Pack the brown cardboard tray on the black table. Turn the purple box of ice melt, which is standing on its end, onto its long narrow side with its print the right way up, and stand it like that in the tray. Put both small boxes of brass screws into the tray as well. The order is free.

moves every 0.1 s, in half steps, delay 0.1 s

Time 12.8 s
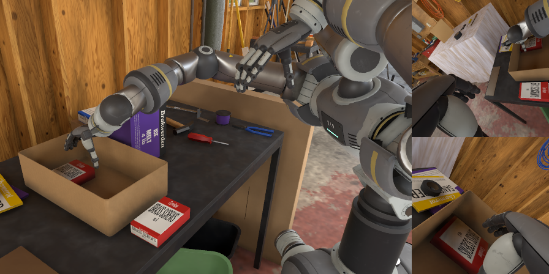C526 R423611437485599503417486554081t513484601i518595601m503595602r490595599l476593582e500555482 L527542389500600500598500522081t513510603i518411604m503410605r489410602l476412586e564523319

R591464451t500499499i500500499m500501499r500501499
R595480448
R597492448i500501499
R597502446
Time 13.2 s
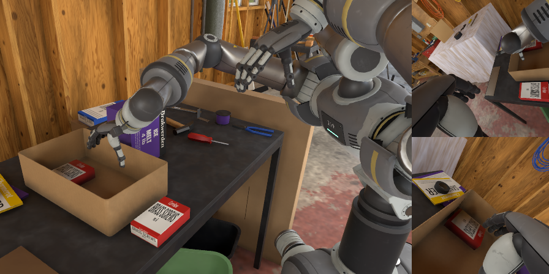C526 R443605426485599503417486554081t513483600i518595601m503596601r490596598l476593582e501547483 L527542389500600500598500522081t513510603i518411604m503410605r489410602l476412586e564523319

R597508446
R597508446
R597508448
R595510448e502494451
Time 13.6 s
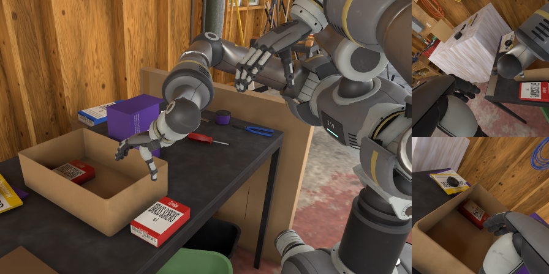C526 R464606414485599503417486554081t513483600i518596600m503596601r490596598l476593582e501545477 L527542389500600500598500522081t513510603i518411604m503410605r489410602l476412586e564523319

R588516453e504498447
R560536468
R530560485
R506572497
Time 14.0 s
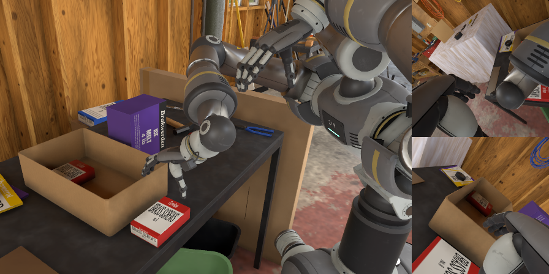C526 R480612405485599503417486554081t513483600i518596600m503596601r490596598l476593582e502546467 L527541389500600500598500522081t513510603i518411604m503410605r489410602l476412586e565523319

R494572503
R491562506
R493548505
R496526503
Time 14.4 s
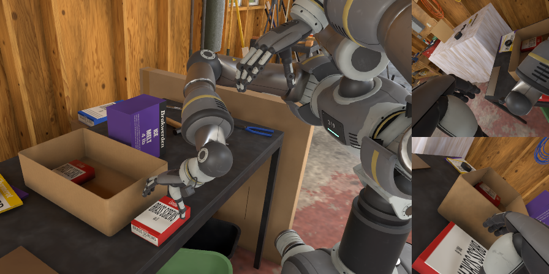C526 R479626406486599503417486554081t513483600i518596600m503596601r490596598l476593582e500555465 L527541389500600500598500522081t513510603i518411604m503410605r489410602l476412586e565523319

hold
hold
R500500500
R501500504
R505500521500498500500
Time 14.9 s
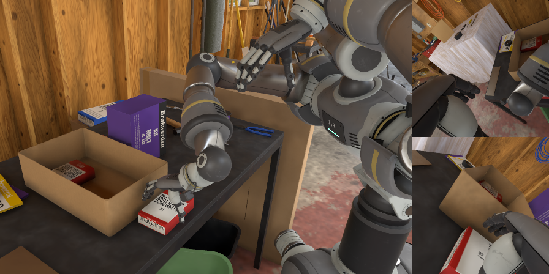C526 R479628406486599503417486554081t513483600i518596600m503596601r490596598l476593582e500557464 L527541389500600500598500522081t513510603i518411604m503410605r489410602l476412586e565523319

R511502541500496500500
R510510549500496500500
R507520543500496500500
R502530526m500501500
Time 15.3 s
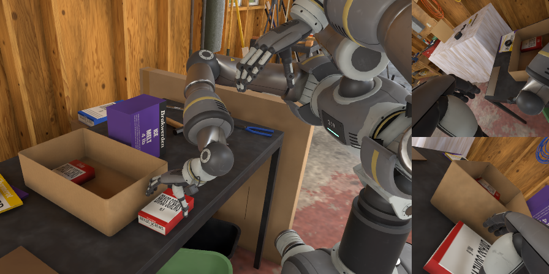C526 R481629413485599503415486552081t513483600i518596600m503595601r490596598l476593582e499556471 L527541389500600500598500522081t513510603i518411604m503410605r489410602l476412586e565523319

R498536511
R496534503
R498530500m500502500
R498518500
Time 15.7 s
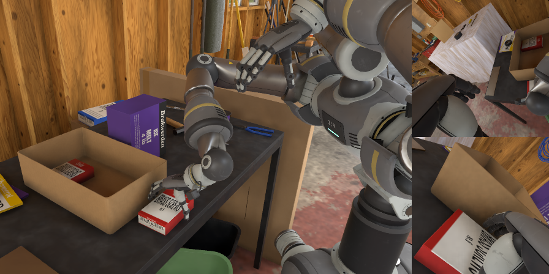C526 R481636417485599503415486551081t513483600i518596600m504595602r490596598l476593582e499560473 L527542389500600500598500522081t513510603i518411604m503410605r489410602l476412586e565523319

Rm500503500
hold
Rt500501501i500499501m500499501r500500501l500494504
Rt500505503i500495503m500494503r500496503l500492505
